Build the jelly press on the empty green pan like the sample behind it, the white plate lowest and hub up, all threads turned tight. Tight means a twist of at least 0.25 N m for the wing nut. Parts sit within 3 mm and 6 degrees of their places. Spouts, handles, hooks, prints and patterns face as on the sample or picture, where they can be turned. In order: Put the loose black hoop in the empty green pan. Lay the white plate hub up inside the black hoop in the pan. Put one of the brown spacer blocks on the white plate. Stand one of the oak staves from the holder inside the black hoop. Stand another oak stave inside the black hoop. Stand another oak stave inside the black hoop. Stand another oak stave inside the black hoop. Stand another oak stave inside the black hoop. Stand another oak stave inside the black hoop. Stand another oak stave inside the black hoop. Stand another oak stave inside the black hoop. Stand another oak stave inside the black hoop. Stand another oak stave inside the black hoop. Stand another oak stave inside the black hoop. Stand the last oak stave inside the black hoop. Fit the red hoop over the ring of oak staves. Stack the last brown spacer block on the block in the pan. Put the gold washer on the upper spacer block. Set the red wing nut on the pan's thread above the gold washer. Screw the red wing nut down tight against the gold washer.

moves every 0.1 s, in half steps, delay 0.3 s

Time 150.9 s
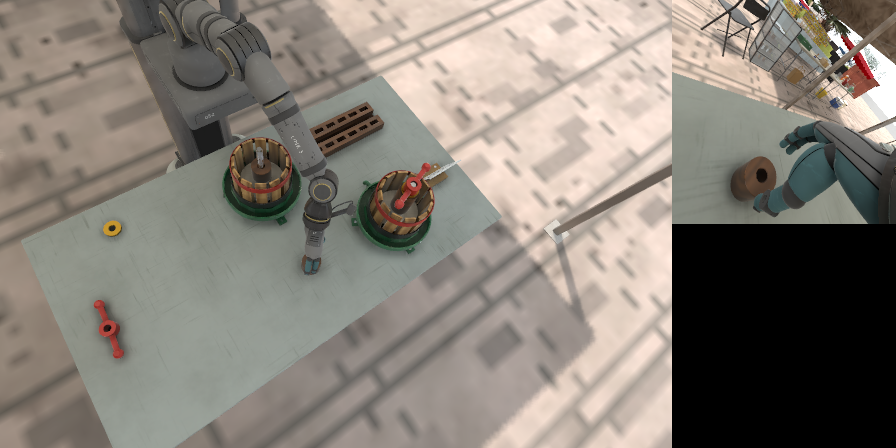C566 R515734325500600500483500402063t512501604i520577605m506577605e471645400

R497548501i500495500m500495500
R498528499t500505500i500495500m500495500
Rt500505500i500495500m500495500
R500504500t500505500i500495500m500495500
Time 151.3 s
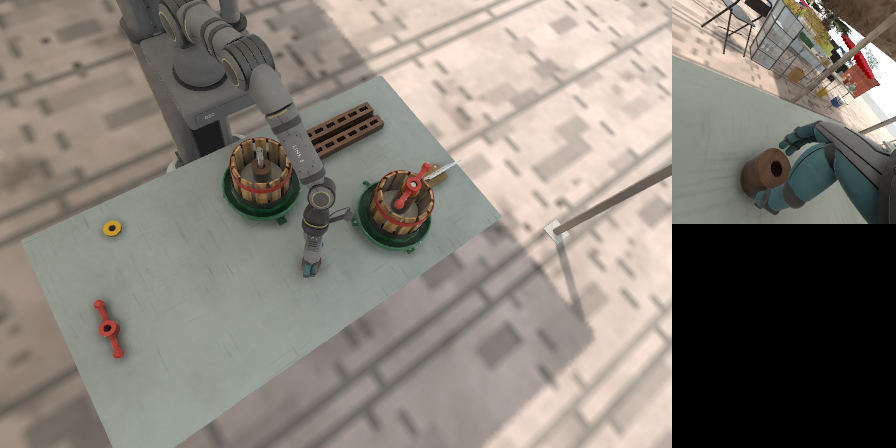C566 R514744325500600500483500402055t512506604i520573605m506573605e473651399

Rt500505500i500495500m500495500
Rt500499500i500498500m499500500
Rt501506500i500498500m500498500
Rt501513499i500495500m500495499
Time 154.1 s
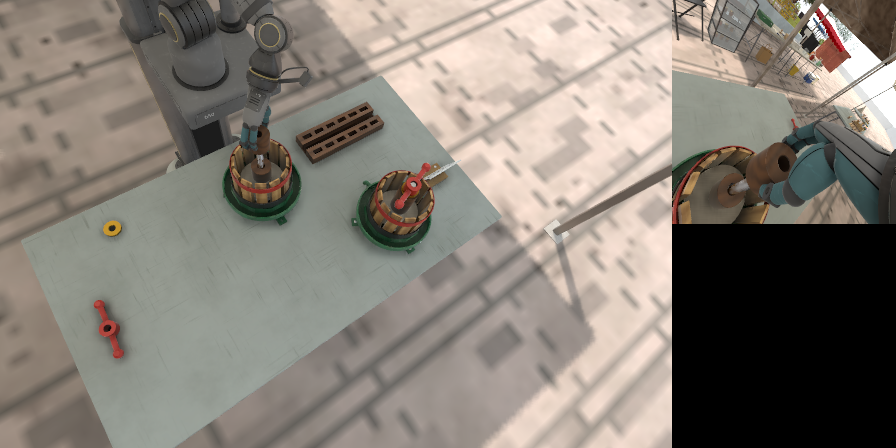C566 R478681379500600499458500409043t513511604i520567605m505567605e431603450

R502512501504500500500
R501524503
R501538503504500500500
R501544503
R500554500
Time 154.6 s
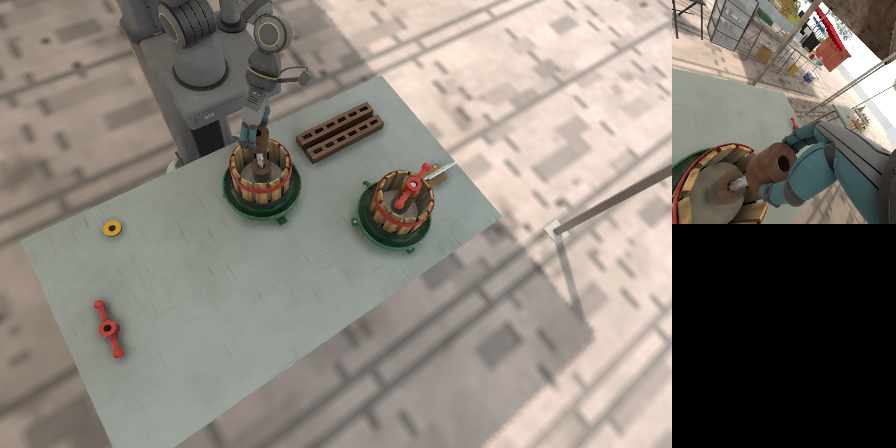C566 R478682379500600501458501409043t513511604i520567605m505567605e432603449

R500566500
R500578500
R501582498
R500570500
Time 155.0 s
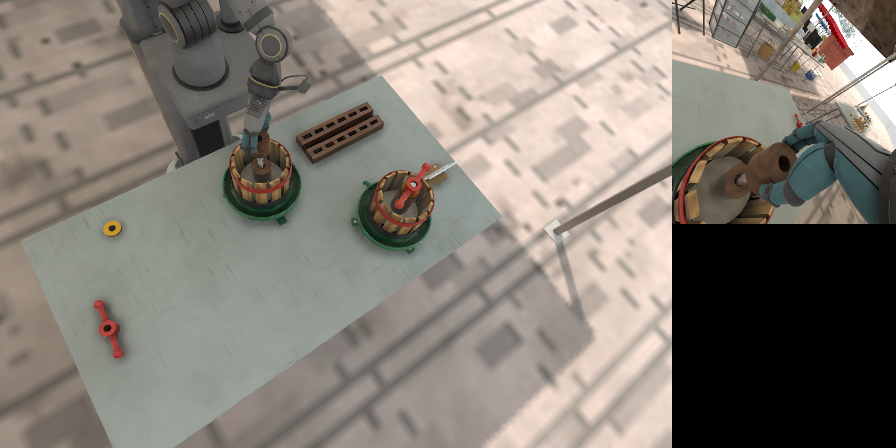C566 R478692379500600502458502409043t513511604i520567605m505567605e435603446

R500550500
R500526500
hold
hold
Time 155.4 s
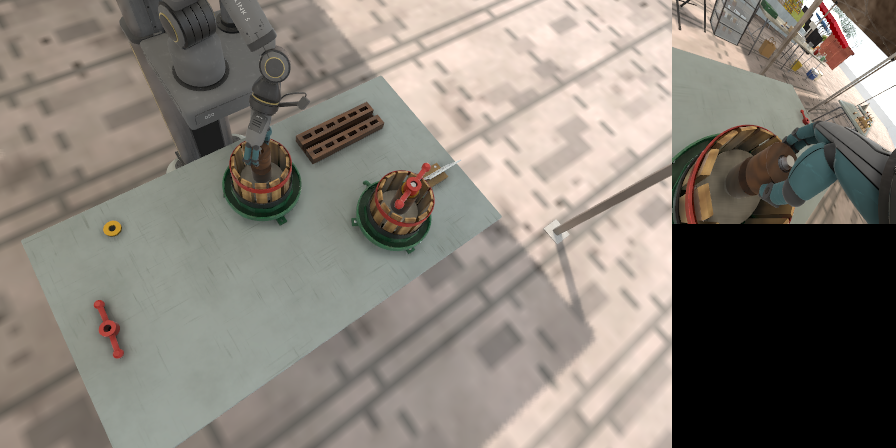C566 R478703379500600502458502409043t513512604i520567605m505567605e441604440

R500500500
hold
hold
R500502500t500508499i499495499m500496499
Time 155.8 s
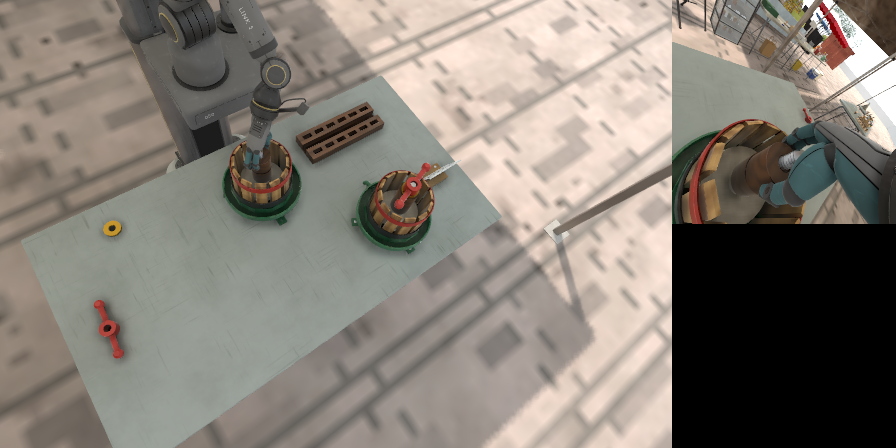C566 R478705380500600502458502409043t513512604i520567605m505567605e442604439

Rt500499500i500499500m500499500
Ri500501500m500501500
R499498497t500498500i500502500m500501500
Rt500498500i500502500m500502500
R499494497t500497500i500503500m500503500
R501482498t500492500i500508500m500508500
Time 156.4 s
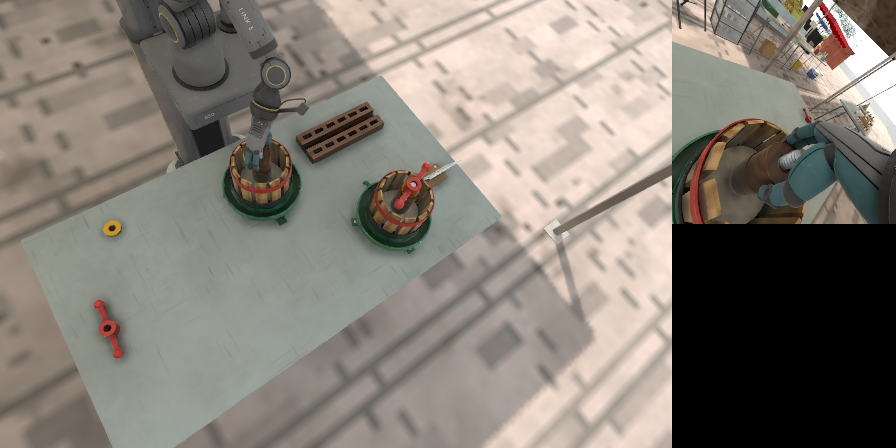C566 R478706380500600502458502409047t513510604i520569605m505569605e442604439

R496468498500502500500t500498500i500502500m500502500
R476448494503510504500t500499500m500501500
R447438486503520506500
R410454469505530507500
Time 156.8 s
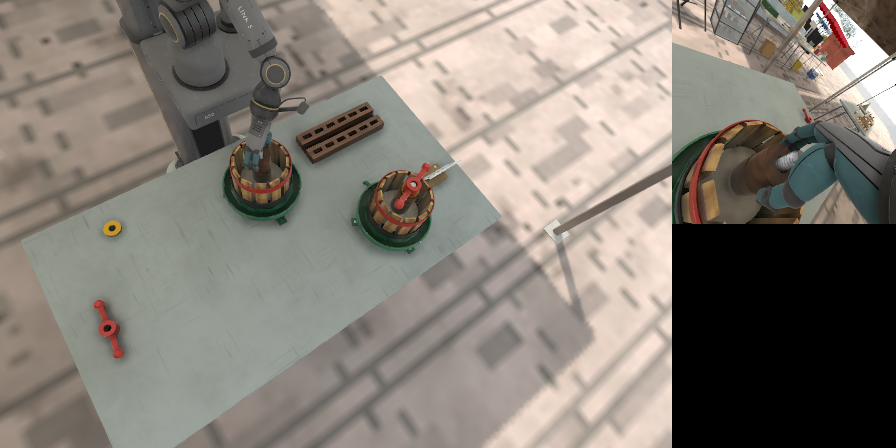C566 R478703380500600502458502409058t513504604i520575605m505575605e441604440

R384484450505534507500
R372522435505536507500
R371548428503536508500
R373564429499534506500
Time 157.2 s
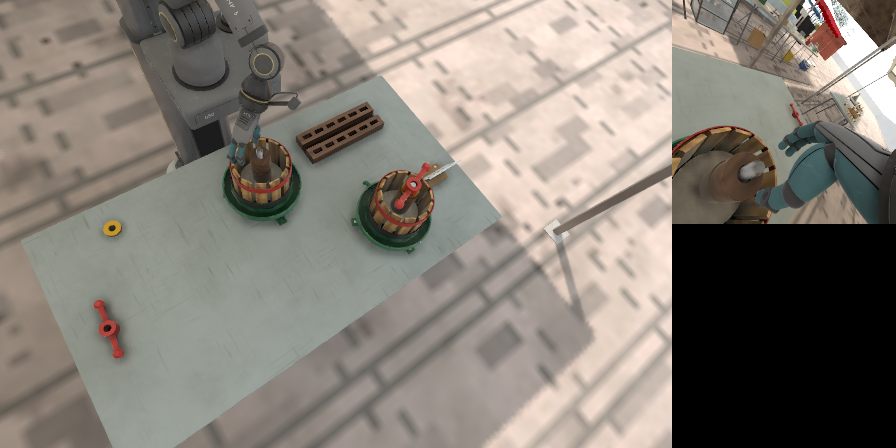C566 R463696374497600505443502418055t513505604i520573605m505573605e435603444

R370570434495530504500
R366572441495528502500
R364572449493526501500
R362572453491526500500
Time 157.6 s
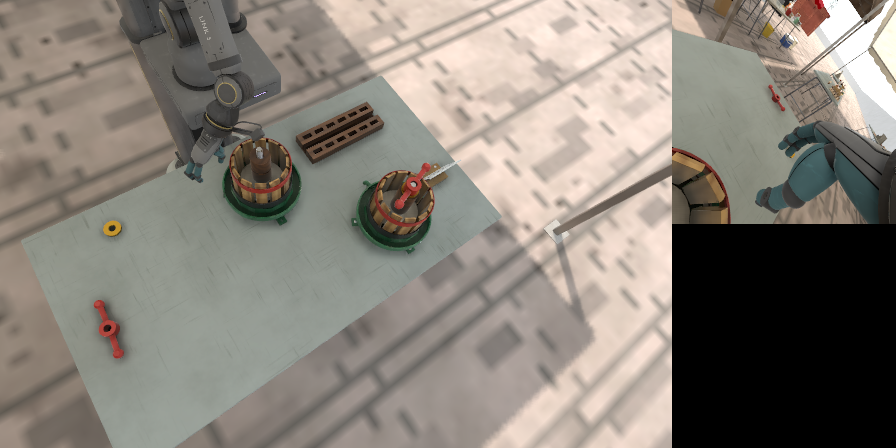C566 R444704364495600506430501429055t513505604i520573605m505573605e439605435

R363572455491526500500
R362574457491526500500e497544406
R362574457492526498500
R363576460495526497500
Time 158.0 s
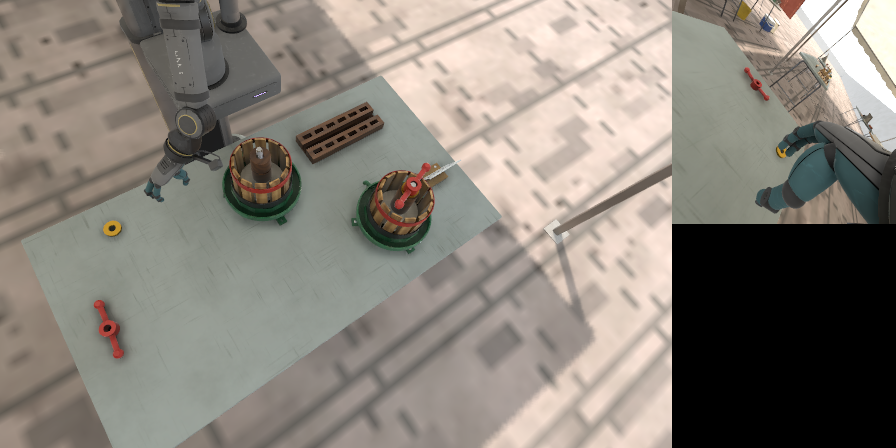C566 R419718355496600503419498442055t513505604i520573605m505573605e441609422

R365576461495526497500
R374576465497524496500
R388574468497524496500
R417564477500520496500
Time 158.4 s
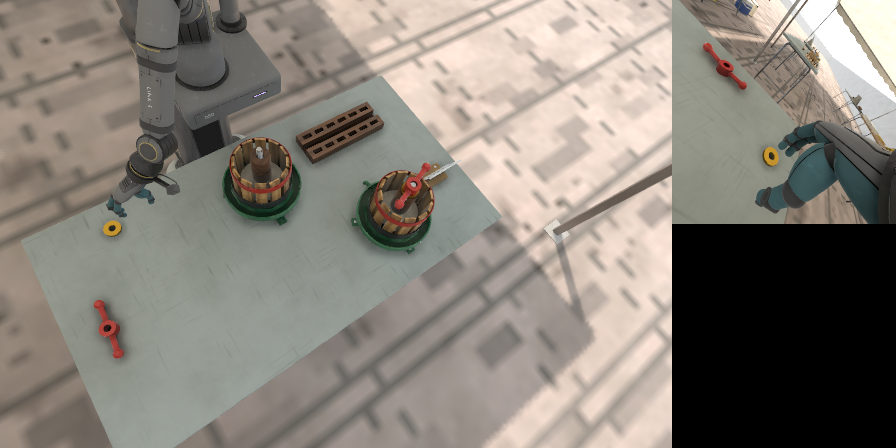C566 R399729349497600501411498454055t513505604i520573605m505573605e438619405

R449550485499514497500
R477530492
hold
hold
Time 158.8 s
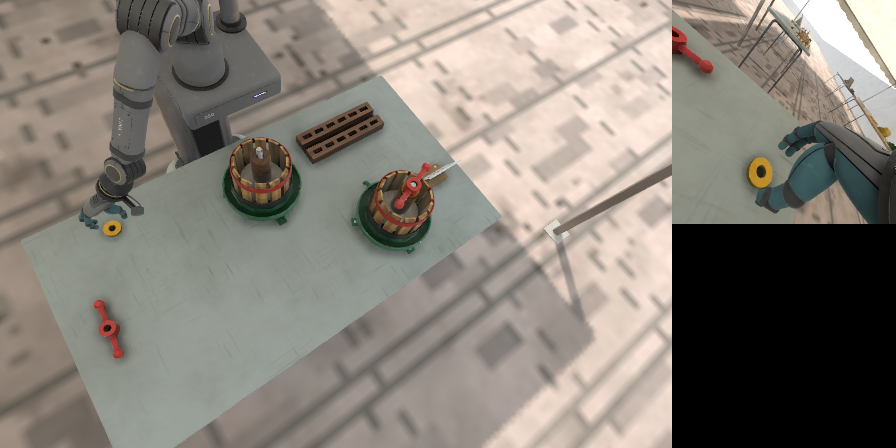C566 R383740345500600501406500465055t513505604i520573605m505573605e431629395

hold
hold
hold
hold
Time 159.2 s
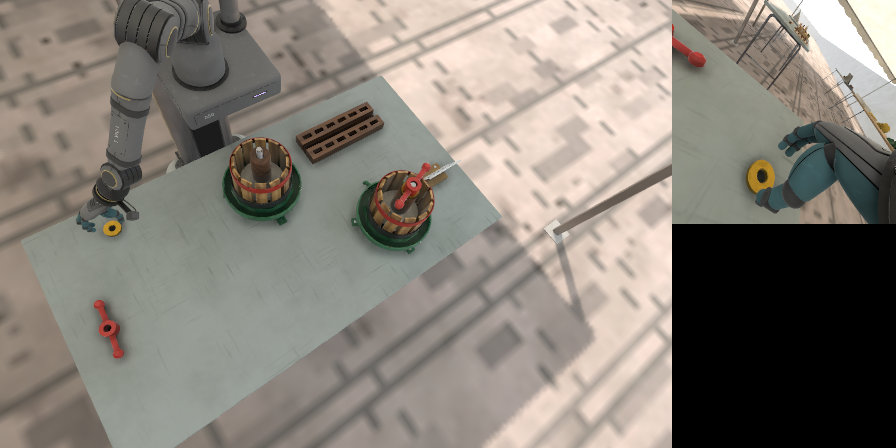C566 R382742344500600500406500466055t513505604i520573605m505573605e431631394

R503500499
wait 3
R497508501
R496520503
R494536503
R495546502t500504500i500497500m500497500e506538476
R495546502t500506500i500495500m500495500e505538478
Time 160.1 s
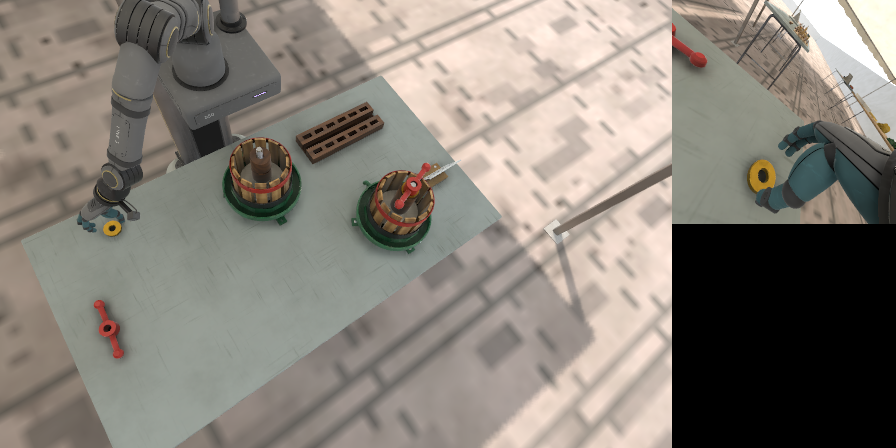C566 R382742344500600500406500466055t513505604i520573605m505573605e432632393

R497538501i500495500e505532482
R500522500t500505500i500495500m500495500e507520490
Rt500504500i500495500m500495500e505510496
Rt500504500i500495500m500495500
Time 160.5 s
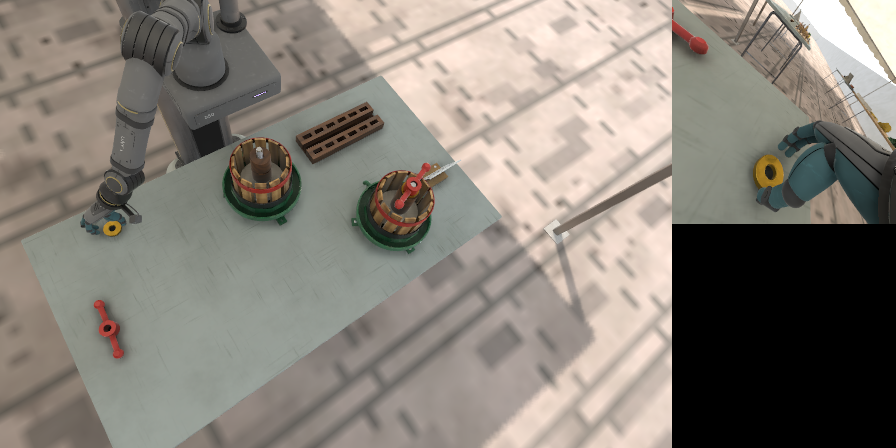C566 R381750345500600500406500466047t513510604i520569605m505569605e433638389

R500504500t500504500i500495500m500495500
Rt500505500i500495500m500495500
Ri500495500m500495500
Rt501500500i500495500m500501500
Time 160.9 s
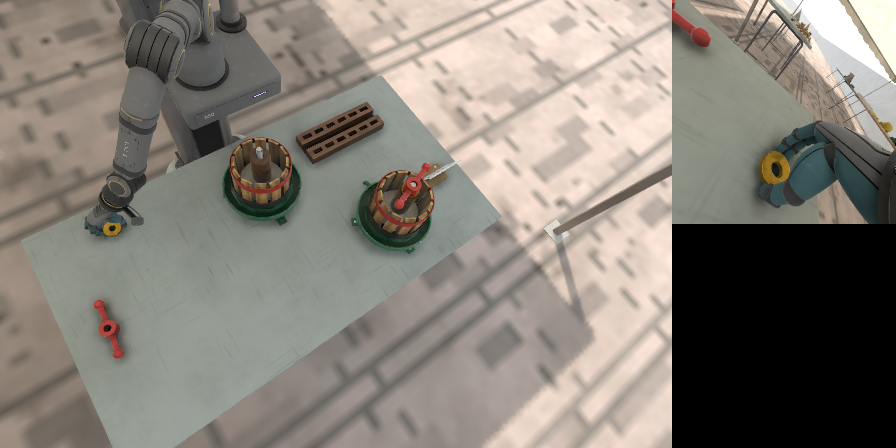C566 R381751345500600500406500466041t512511604i520564605m505565605e433639389

Rt500503500i499499500m500499500
R502496501t501510499i499496499m500496499
R502482501t501516498i499494499m500493498
R517458507503496499500t501518497i499492498m500492498
R541430512503490499500t501512498i499493499m500493498
R575414521504484500500
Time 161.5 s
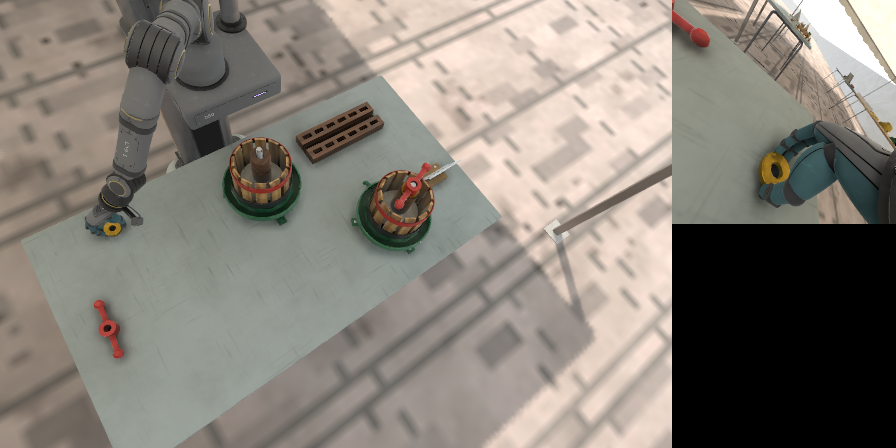C566 R381751345500600500406500466037t512512605i520561605m505562605e433639389

R605408528506480501500t501513498m500492498
R622408530507478499500t501516498i499492499
R630408528507476499500t501517497i499491498m500491498
R631408526505474498500
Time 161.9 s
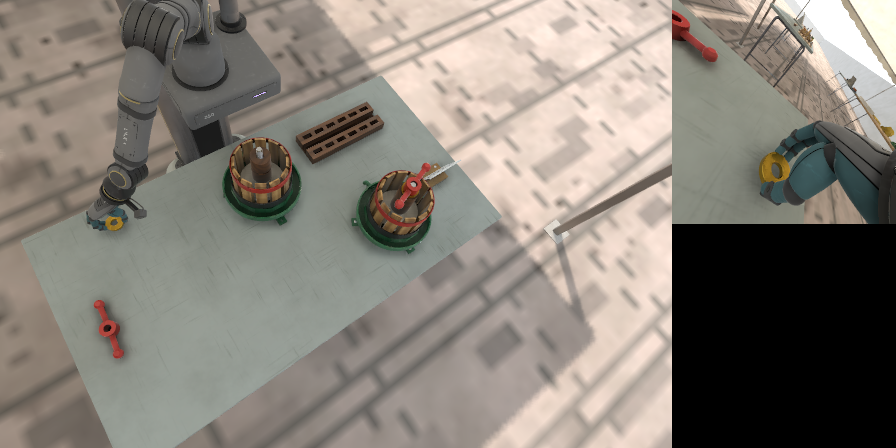C566 R388740347500600501408500460036t513513604i520561605m505562605e436626398

R631406526504472500500
R630406532504472500500i499492498
R630406537504472500500
R631410544504472500500
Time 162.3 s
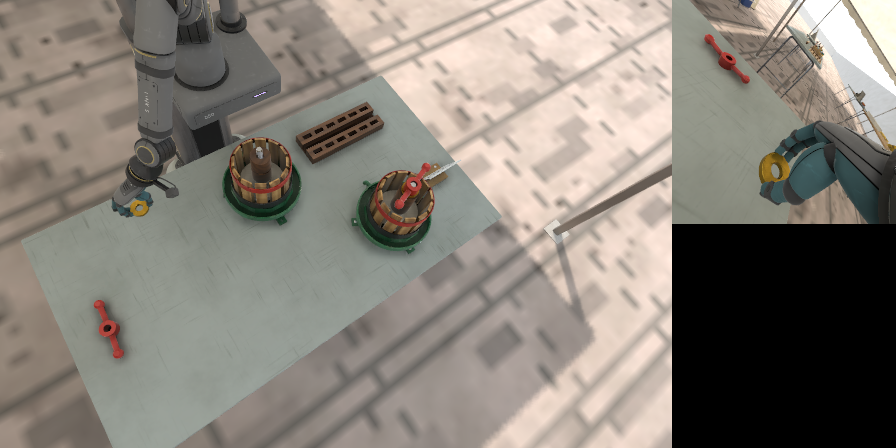C566 R409725352499600504415502448035t513513605i520560605m505561605e439613414

R631412546503470499500
R633416552501468498500
R632418554499468497500
R633422556499468497500
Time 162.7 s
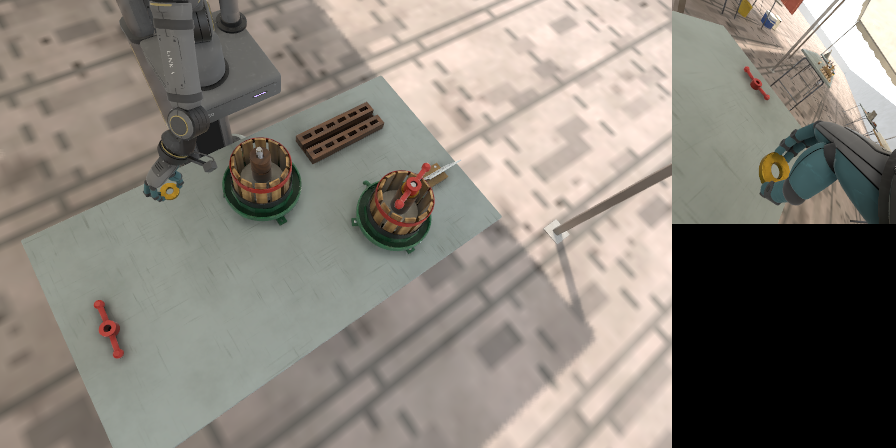C566 R434708359498600506426502433035t513513605i520560605m505561605e438606431

R635426557497466496500
R632434558496466498500
R627444555495466497500
R608462548496470495500
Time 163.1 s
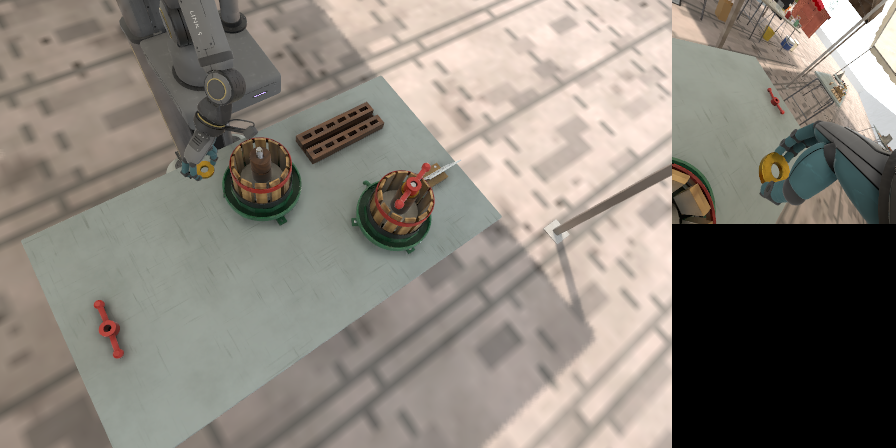C566 R453696367498600504438502422035t513513605i520560605m505561605e435603444

R582482534496478495500
R550496522497486496500
R524502510
hold
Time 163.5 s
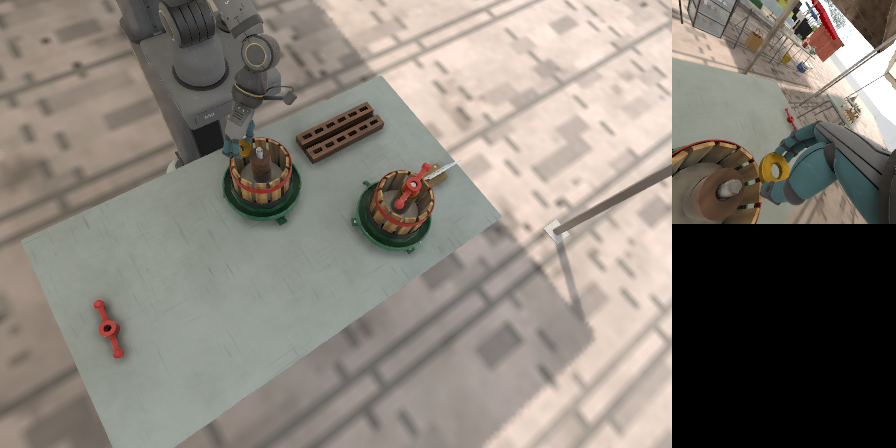C566 R473687376499600501453500412035t513513605i520560605m505561605e434603448

hold
hold
R499500497
hold
